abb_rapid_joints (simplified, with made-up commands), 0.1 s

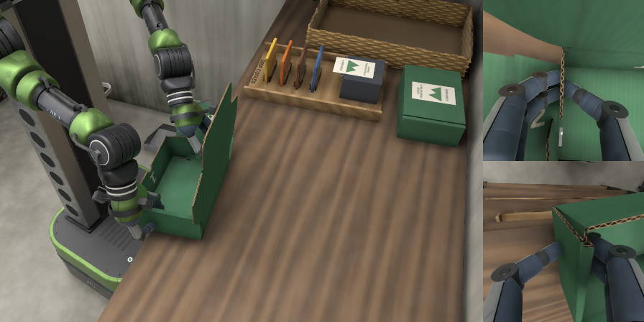R joints 4 -5 86 -20 -65 -104, 459 -233 859, 6 33 -94, -35 89 29, 7, tips 0 -9 141, 12 14 146, -12 14 146. L joints -36 -9 86 10 -30 125, 456 9 874, 48 15 -87, 29 -96 0, 0, tips 0 5 143, 12 -9 147, -12 -8 146. Torso joints 813. Base. Camera 933 -601 1687, -36 56 -74, 84 54 0
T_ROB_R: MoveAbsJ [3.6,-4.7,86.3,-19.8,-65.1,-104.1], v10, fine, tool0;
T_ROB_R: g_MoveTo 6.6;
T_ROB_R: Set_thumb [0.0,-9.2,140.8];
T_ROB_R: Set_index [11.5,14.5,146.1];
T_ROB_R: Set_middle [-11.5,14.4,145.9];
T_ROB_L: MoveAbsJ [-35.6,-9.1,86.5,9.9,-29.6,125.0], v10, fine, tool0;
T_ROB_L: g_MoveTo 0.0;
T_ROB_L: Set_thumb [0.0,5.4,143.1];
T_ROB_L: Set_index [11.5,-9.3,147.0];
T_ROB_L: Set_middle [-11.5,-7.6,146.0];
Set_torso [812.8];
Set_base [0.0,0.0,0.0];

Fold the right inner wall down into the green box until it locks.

T_ROB_R: MoveAbsJ [0.7,-5.3,85.1,-25.5,-63.4,-98.5], v300, fine, tool0;
T_ROB_R: g_MoveTo 0.0;
T_ROB_R: Set_thumb [0.0,2.1,136.5];
T_ROB_R: Set_index [11.5,-6.3,136.0];
T_ROB_R: Set_middle [-11.5,-6.4,135.8];
T_ROB_L: MoveAbsJ [-35.3,-9.0,86.1,10.5,-29.5,124.5], v30, fine, tool0;
T_ROB_L: Set_thumb [0.0,-17.6,128.2];
T_ROB_L: Set_index [11.5,6.8,140.4];
T_ROB_L: Set_middle [-11.5,14.4,134.0];
